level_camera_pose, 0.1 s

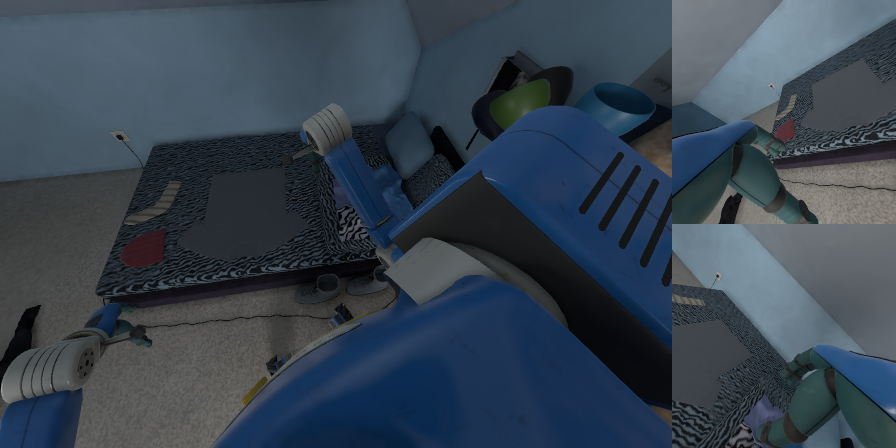R -65 450 482, -3 99 10, -29 -10 95, 68, tips 15 6 124, 21 88 125, 4 88 125. L -485 601 76, 1 100 0, 68 0 -74, 92, tips 15 7 124, 21 -99 126, 4 -101 125. Base. Head -37 59. Camera 1351, 0 85 52, 100 0 0
R484613371497599510471490595068t500500500i500500500m500500500 L379650269501600500568500426092t500500500i500500500m500500500 B500500500 E500500

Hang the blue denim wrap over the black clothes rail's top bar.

R484618371498599510471490595068 L379656269501600500568500426092i500498499m500500499
